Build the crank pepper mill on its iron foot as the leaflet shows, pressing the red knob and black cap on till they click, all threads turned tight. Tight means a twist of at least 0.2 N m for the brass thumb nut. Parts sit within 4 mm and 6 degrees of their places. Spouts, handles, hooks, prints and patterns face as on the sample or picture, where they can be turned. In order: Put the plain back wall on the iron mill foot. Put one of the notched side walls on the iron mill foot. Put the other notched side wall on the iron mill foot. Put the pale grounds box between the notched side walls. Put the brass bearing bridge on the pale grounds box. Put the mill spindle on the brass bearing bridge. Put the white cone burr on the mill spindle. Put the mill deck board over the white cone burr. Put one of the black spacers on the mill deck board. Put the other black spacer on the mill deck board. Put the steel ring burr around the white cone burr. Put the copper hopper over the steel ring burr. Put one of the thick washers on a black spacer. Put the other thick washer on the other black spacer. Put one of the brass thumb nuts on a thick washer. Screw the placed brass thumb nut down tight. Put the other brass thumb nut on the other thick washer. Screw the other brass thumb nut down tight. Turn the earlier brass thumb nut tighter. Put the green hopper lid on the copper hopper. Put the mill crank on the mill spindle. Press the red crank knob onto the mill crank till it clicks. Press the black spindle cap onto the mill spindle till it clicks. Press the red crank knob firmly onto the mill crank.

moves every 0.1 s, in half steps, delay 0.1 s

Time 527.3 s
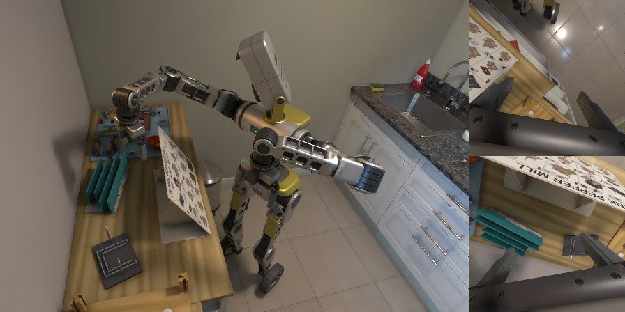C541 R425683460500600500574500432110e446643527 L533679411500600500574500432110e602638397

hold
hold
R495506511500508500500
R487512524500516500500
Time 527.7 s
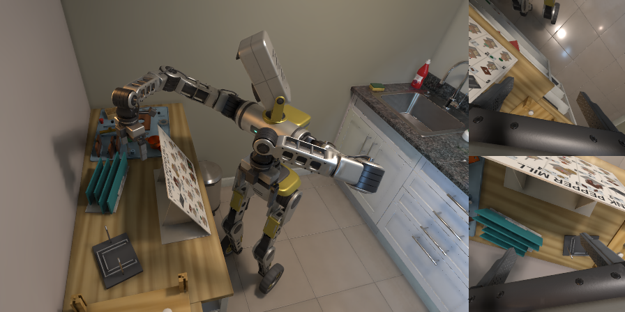C541 R425683460500600500573500432110e446643528 L533679412500600500574500432110e602637397

R477520539500526500500
R470526548500534500500
R468530554500538500500
R468530554500538500494
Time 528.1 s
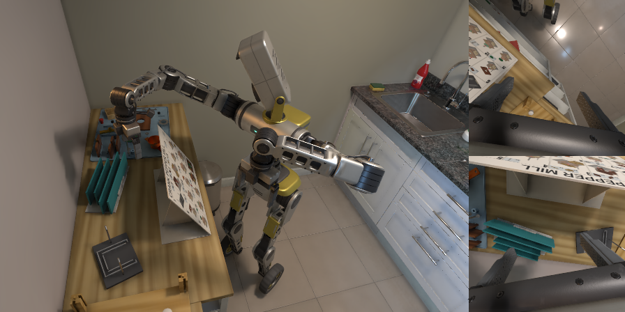C541 R420688469500600500557500418110e444645534 L533679412500600500574500432110e602637397

R469530556500540500500
R468530554500540500480
R468528554500538500500
R468530554500538500480e501514540
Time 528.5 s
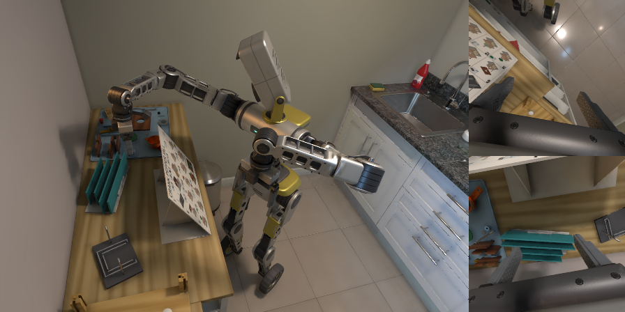C541 R413694481500600500531500405090e443650544 L533679412500600500574500432110e602637397

R469530556500538500500e503512540
R469528556500538500476
R468528554500538500500
R468530554500540500483
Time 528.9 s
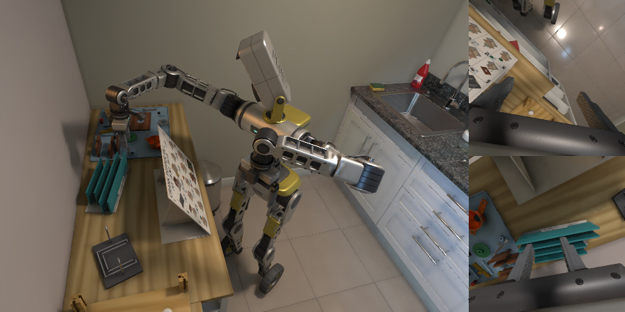C541 R406700493500600499504499400046e443653553 L533679412500600500574500432110e602637397

R469530556502540500500
R469530556502538500491
R468530554500538500500
R468530554500538500497
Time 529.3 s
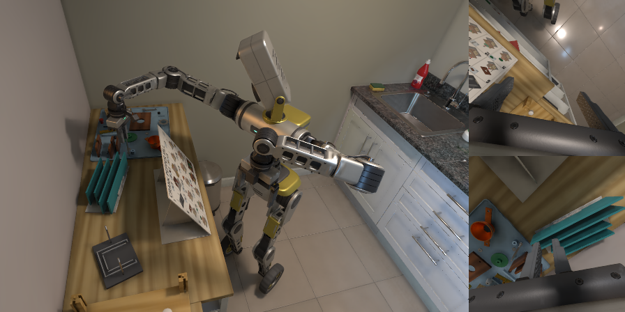C541 R399707504500600500475500403020e444658560 L533679412500600500574500432110e602637397

R468528554500538500500
R466528554500538502500
R469528556500538502500
R469530556500538500500
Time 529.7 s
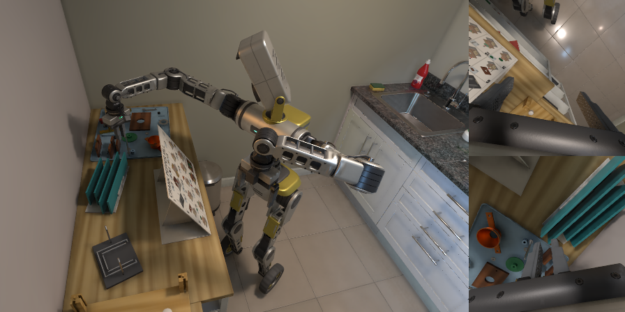C541 R392713516500600500448500414017e445662565 L533679412500600500574500432110e602637397

R468530554500540500500
R468530554500540500500
R468530554500538500500
R468530554500538500500
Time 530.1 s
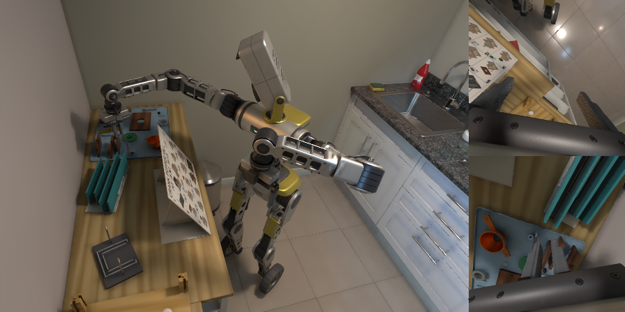C541 R386719528500600500426500433017e446665568 L533679412500600500574500432110e602637397

R468530554500538500500
R466530554500538500500
R469530556502538502500
R468532554502538502500
